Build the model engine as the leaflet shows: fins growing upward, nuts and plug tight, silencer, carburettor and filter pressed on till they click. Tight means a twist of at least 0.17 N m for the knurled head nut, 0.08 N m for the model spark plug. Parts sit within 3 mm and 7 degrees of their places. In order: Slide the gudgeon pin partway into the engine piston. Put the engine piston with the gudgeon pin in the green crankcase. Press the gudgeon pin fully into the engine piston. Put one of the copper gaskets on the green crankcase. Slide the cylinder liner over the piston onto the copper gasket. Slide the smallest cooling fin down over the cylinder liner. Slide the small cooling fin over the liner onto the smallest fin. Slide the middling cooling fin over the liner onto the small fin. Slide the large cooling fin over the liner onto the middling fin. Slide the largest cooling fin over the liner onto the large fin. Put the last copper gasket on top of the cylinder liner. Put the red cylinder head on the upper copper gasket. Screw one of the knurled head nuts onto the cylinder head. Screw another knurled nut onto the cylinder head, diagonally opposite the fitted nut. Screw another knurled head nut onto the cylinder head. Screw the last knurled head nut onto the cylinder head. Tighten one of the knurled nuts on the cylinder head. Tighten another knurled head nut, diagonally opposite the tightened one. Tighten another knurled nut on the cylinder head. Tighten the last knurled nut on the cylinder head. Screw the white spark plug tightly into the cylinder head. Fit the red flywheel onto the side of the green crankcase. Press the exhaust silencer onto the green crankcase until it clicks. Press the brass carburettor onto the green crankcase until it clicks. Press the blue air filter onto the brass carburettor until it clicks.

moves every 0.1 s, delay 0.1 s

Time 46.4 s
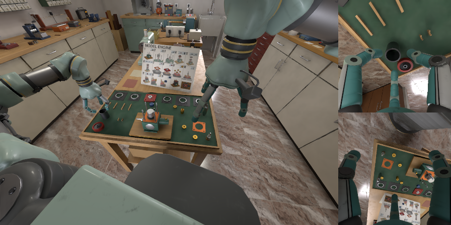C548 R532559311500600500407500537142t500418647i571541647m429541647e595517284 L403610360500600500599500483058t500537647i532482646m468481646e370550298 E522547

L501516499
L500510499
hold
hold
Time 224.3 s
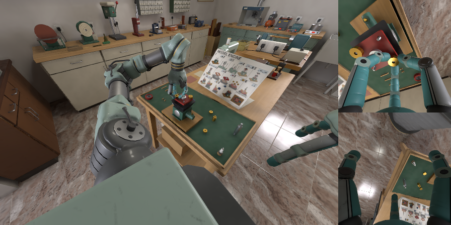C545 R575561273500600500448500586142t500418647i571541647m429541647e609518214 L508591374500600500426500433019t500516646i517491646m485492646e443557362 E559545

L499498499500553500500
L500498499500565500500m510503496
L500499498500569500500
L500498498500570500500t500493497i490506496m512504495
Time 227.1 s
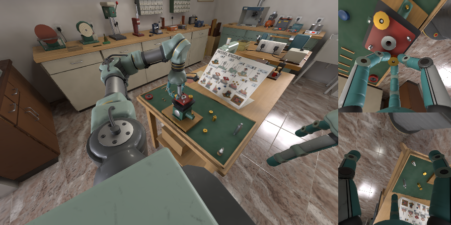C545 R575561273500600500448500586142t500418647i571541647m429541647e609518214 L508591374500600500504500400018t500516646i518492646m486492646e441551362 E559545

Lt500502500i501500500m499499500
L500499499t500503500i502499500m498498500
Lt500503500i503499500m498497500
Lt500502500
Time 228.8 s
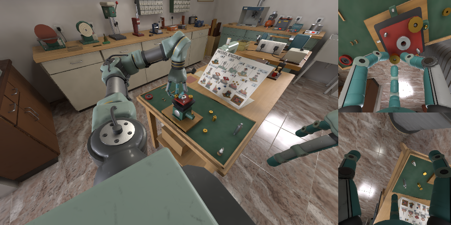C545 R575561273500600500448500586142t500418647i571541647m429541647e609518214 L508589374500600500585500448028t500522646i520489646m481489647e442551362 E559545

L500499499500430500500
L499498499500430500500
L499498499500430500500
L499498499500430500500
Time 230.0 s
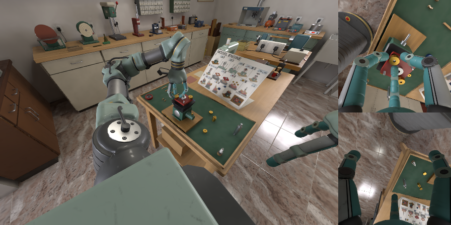C545 R575561273500600500448500586142t500418647i571541647m429541647e609518214 L508590375501600500469500595028t500522646i519489646m480489647e442554362 E559545

L499499498500430500500
L499498498500430500500
L500498498499430500500e503503502
L500498498500430500500
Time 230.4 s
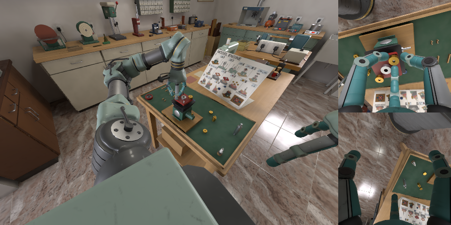C545 R575561273500600500448500586142t500418647i571541647m429541647e609518214 L508590374500600500410500543028t500522646i519489646m480489647e443556362 E559545

L500499498500430500500
L499499498500430500500
L500499498500430500500
L500499498500442500500
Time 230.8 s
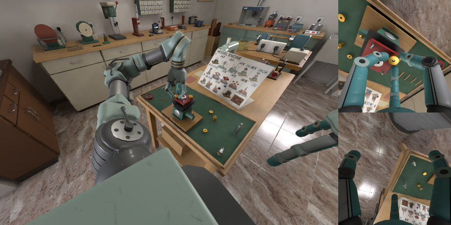C545 R575560273500600500448500586142t500418647i571541647m429541647e609518214 L508589374500600500407500464028t500522646i519489646m480489647e443556362 E559545

L500498498500463500500
hold
hold
hold
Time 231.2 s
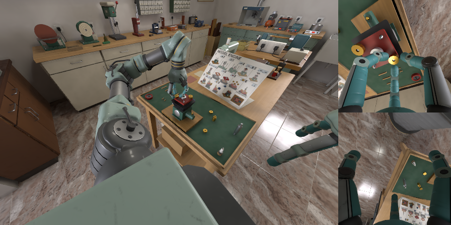C545 R575560273500600500448500586142t500418647i571541647m429541647e609518214 L508589374500600500430500429028t500522646i519489646m480489647e444557362 E559545

hold
L499502499
L499505498t500497500i497502500m504502500
Lt500496500i496503500
L500502498m505503500
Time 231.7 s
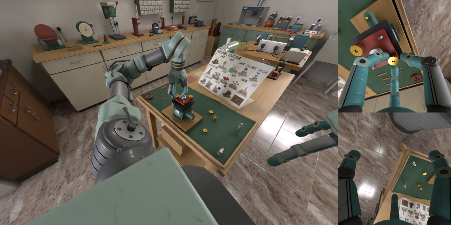C545 R575560273500600500448500586142t500418647i571541647m429541647e609518214 L508591374500600500430500429024t500520646i517490646m483490647e444558362 E559545

Lt500496500i501500500m505503500
Lt500496501i501499500m500500499
Lt500496500m500500499
Lt500499499i497501499m505503498
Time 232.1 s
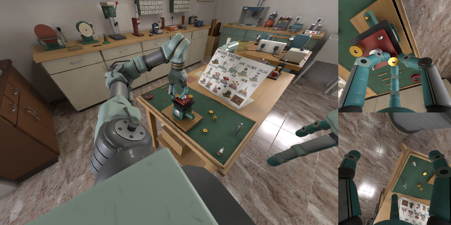C545 R575560273500600500448500586142t500418647i571541647m429541647e609518214 L508591374500600500430500429021t500516647i518490646m483491647e444558362 E559545

Lt500496497i492505497m511506496
Lt500492496i487508494m516509493
Lt500491495i486508493m516508492
L499499498500504500500
L499499498500523500500
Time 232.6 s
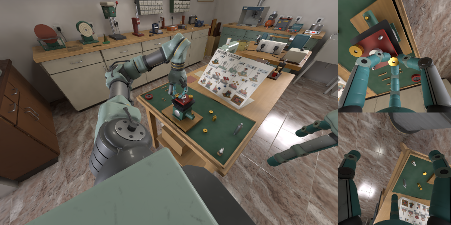C545 R575560273500600500448500586142t500418647i571541647m429541647e609518214 L508591374500600500430500429018t500515646i517491646m485493647e444558362 E559545

L499499498500544500500
L499499499500561500500m516506492
L500499498500567500500
L500499498500570500500
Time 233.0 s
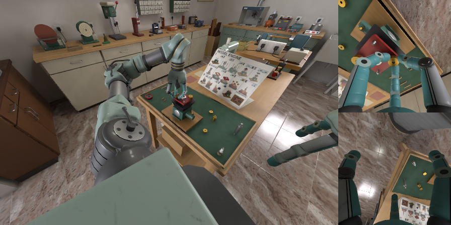C545 R575560273500600500448500586142t500418647i571541647m429541647e609518214 L508591374500600500408500461018t500515645i516491646m485493647e443557362 E559545

L500499498500570500500
L499498498500570500500
L499498498500570500500m517505492
L499499498500570500500
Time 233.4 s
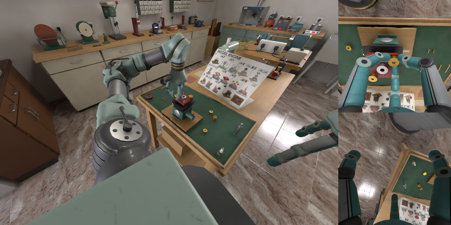C545 R575560273500600500448500586142t500418647i571541647m429541647e609518214 L508591374500600500408500539018t500515645i516491646m484493647e443555362 E559545

L499499497500570500500
L499499497500570500500m518504492
L499499497500570500500
L499499497500570500500t500491496i489509494m519500492
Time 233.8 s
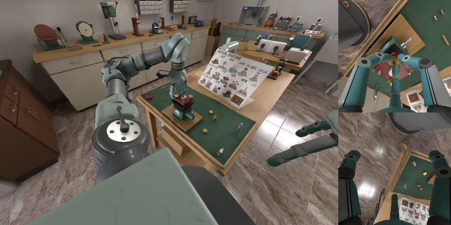C545 R575560273500600500448500586142t500418647i571541647m429541647e609518214 L508591375501600500474500597017t500516645i515491646m483495647e442553362 E559545

L499499497501570501500
L499498498501570500500
L499498498501570500500
L498499498500570500500
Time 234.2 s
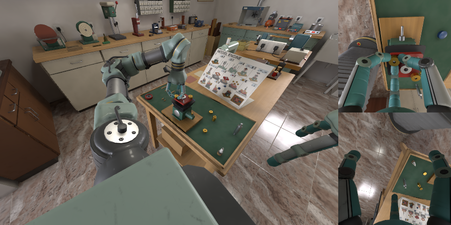C545 R575560273500600500448500586142t500418647i571541647m429541647e609518214 L508591374500600500552500585018t500516646i516492646m486491647e442553362 E559545

L498499498500570500500i488507494m515506493
L498498498500570500500
L499498498501569500500
L499498498501569500500i488506494m514507493
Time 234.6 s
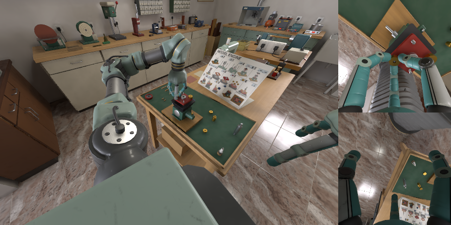C545 R575560273500600500448500586142t500418647i571541647m429541647e609518214 L508591374500600499595500531018t500517646i516492646m487491646e442552362 E559545

L499498498501570500500
L499498498500570500500
L499498498500570500500
L499498498500570500500
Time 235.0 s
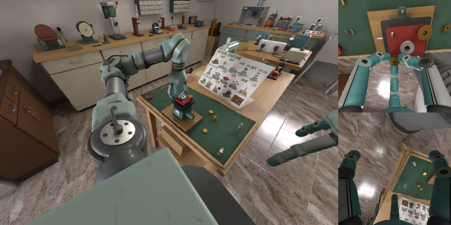C545 R575560273500600500448500586142t500418647i571541647m429541647e609518214 L508591374500600500583500444018t500517646i516492646m486491647e442551362 E559545

L498498498500570500500t500489495m514507493
L498498498500570500500
L498498498500566500500t500493497i493506496m509504496
L499498499500548500500t500498499i498503499m503501499
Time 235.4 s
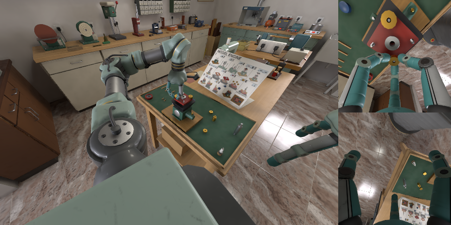C545 R575560273500600500448500586142t500418647i571541647m429541647e609518214 L508591374500600500527500404018t500516646i515490646m486492647e441551361 E559545

Lt500501500i501502500m500498500
Lt500503500i502502500m499497500
Lt500504500i503502500m498496500
L500499498i503502499m498497500
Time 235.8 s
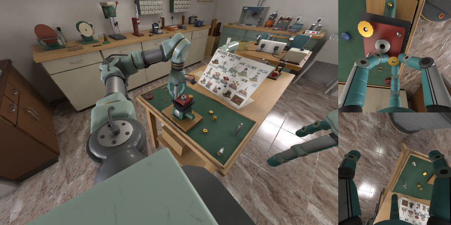C545 R575560273500600500448500586142t500418647i571541647m429541647e609518214 L508591374500600500485500401022t500518646i517487647m484492647e441551361 E559545

hold
Li501500500m497498500
Lm498499500
L500495499
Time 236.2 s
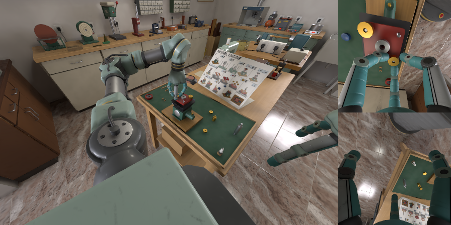C545 R575560273500600500448500586142t500418647i571541647m429541647e609518214 L508591374500600500485500401027t500521646i519489646m481489647e441551362 E559545

L500492499
L500492499i500501500
Lt500501500
hold
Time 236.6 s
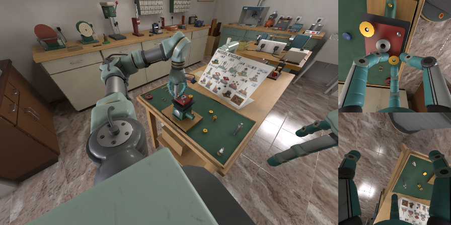C545 R575560273500600500448500586142t500418647i571541647m429541647e609518214 L508590374500600500485500401027t500521646i519489646m481489647e442550362 E559545

Lt500501501i500500501
hold
L500498498
hold
L500495498t500505500i504497500m496498500
L501489497501499499500
L507483493501495499500
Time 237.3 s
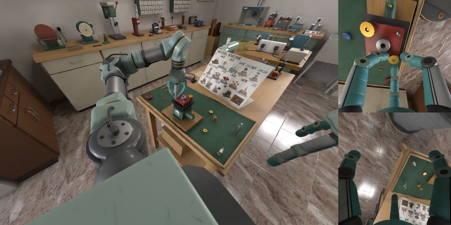C545 R575560273500600500448500586142t500418647i571541647m429541647e609518214 L508589374500600500485500401030t500523647i520489647m480488647e442550362 E559545

L516481486500489500500
L527485478500481500500
L536492471500474500500
L542502466500469500500
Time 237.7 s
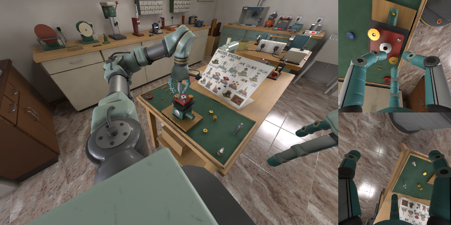C545 R575560273500600500448500586142t500418647i571541647m429541647e609518214 L512584371500600500496500400038t500527647i523486647m477487647e447549363 E559545

L545513463500467500500
L544525463500468500500
L541536466500470500500
L538544469500472499500
